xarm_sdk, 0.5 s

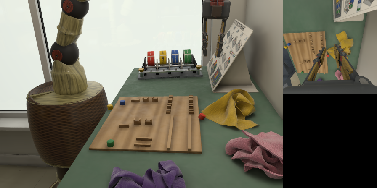R 692 -74 216, -7 -2 -100, 99 7 -7, 32. Camera 690 -1101 450, -25 90 -36, 97 24 -7
arm.set_servo_cartesian([691.5, -73.9, 216.4, -176.1, 0.8, 94.3])
arm.set_gripper_position(208)

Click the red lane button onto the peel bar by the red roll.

arm.set_servo_cartesian([685.1, -132.5, 216.2, -176.6, 2.9, 59.2])
